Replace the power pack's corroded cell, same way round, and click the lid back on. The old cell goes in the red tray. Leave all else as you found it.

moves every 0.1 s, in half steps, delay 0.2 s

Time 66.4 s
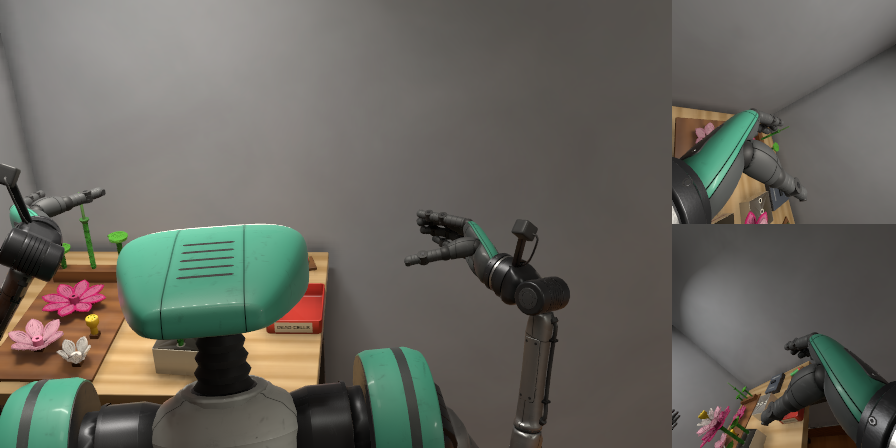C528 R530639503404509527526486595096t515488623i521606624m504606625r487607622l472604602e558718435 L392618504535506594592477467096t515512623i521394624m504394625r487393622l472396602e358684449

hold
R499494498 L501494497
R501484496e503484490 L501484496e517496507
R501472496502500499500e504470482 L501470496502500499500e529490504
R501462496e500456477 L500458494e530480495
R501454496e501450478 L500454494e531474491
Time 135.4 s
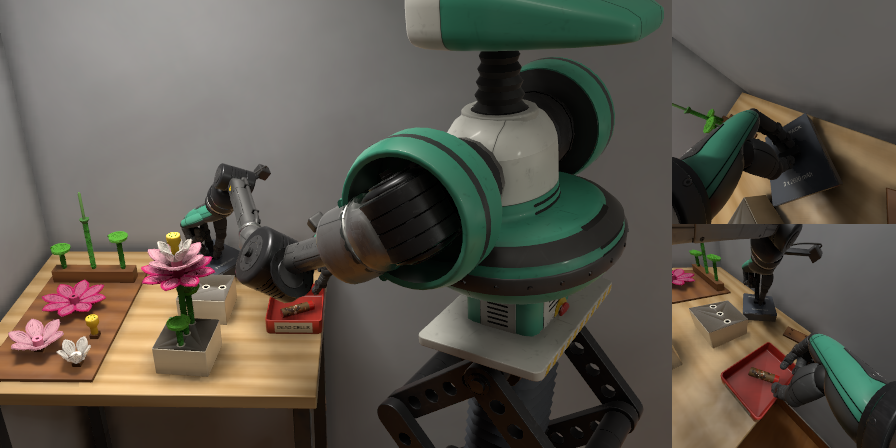C528 R486681537466594496465491593013t515527625i515566626m506543574r490540566l478539560e578665562 L430688581500600500582500443009t514468625i525445626m507443625r490457557l479458551e474639484

hold
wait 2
L502498499500510500500
L503498501500518500500
L502498499500526500500
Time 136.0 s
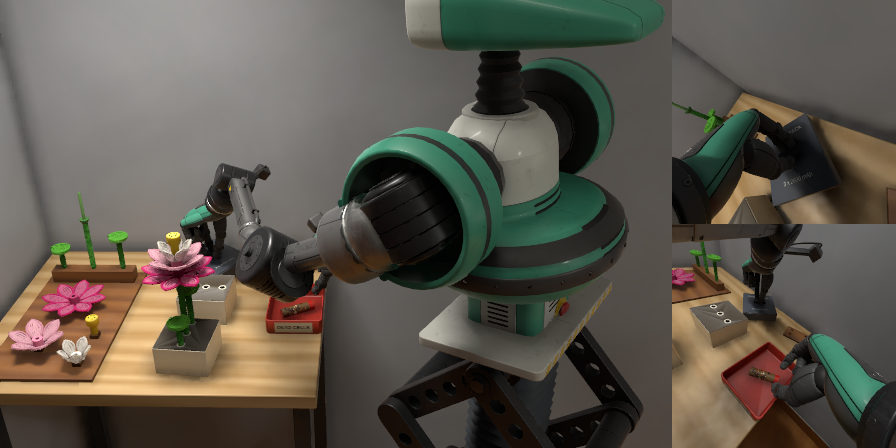C528 R486681537466594496465491593013t515527625i515566626m506543574r490540566l478539560e578664562 L430688581500600500580500440009t514468625i525445626m507443625r490457557l479458551e474639484

L504496501500534500500
L504496501501536502500
L503496501501536502500
L504498501500536500500
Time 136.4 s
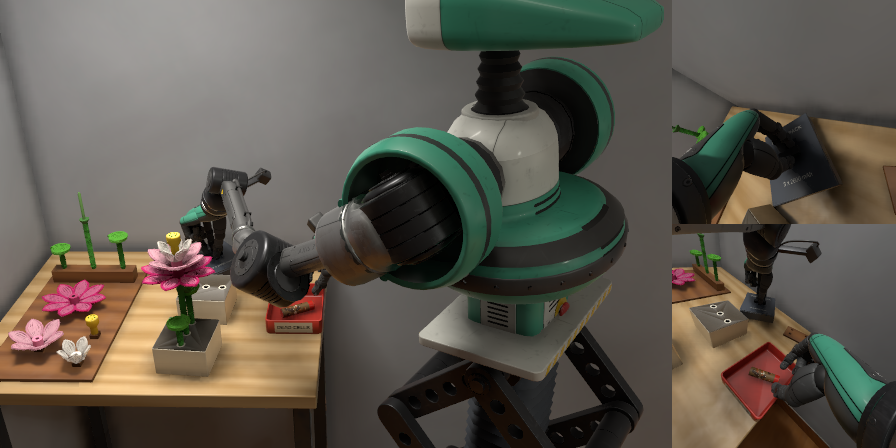C528 R486681537466594496465491593013t515527625i515566626m506543574r490540566l478539560e578664562 L430688581499600500564500424009t514468625i525445626m507443625r490457557l479458551e472639481

L504498501502534499500
L502498499502534499500
L503494501500536500500
L504494501500536500500
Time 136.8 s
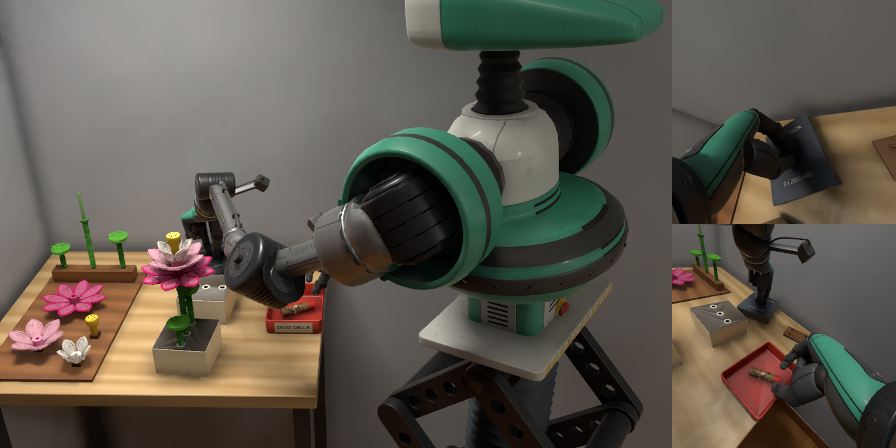C528 R486681537466594496465491593013t515527625i515566626m506543574r490540566l478539560e578664562 L431688581500600500542500409009t514468625i525445626m507443625r490457557l479458551e470639480

L505496502500536500500t501483495i497508497r500499499
L504498501500536500500
L503496501502534499500
L502498499500530500500
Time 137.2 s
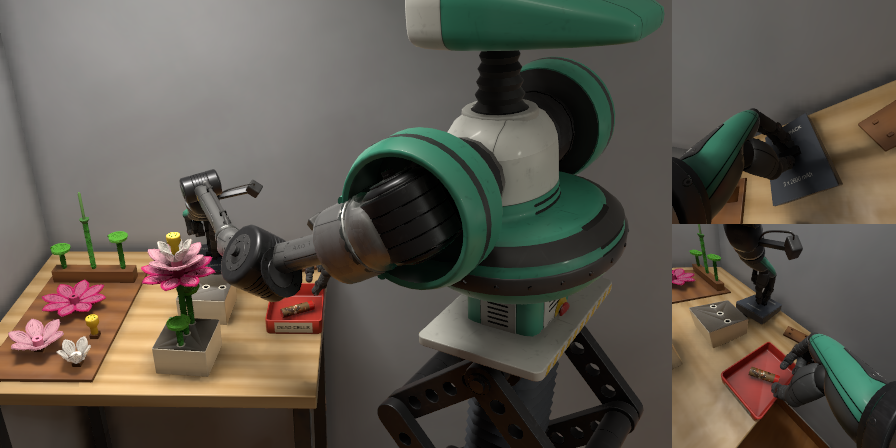C528 R486681537466594496465491593013t515527625i515566626m506543574r490540566l478539560e578664562 L432687581500600500516500401009t513468625i524445626m507443625r490457556l479458551e469636482

L502500499500524500500
L503502501
L502508499500504500500
L502510499
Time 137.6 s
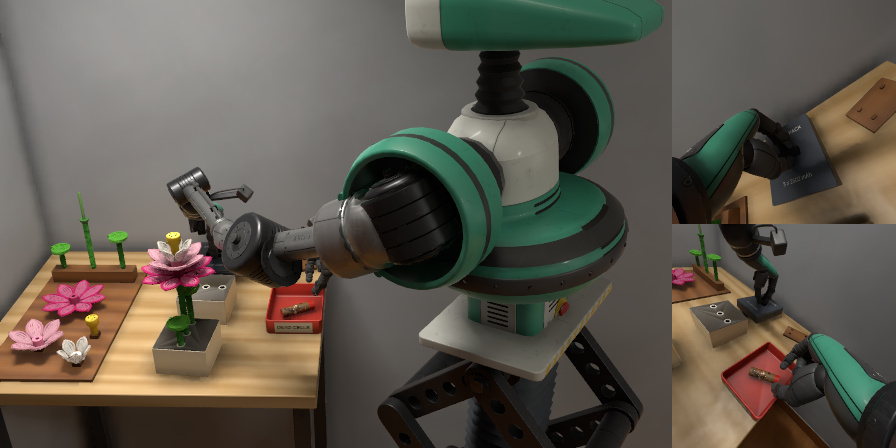C528 R486681537466594496465491593013t515527625i515566626m506543574r490540566l478539560e578664562 L432688582500600500499500400009t513468625i523445626m507443625r490457556l479458551e470633485

L500510500
hold
hold
hold
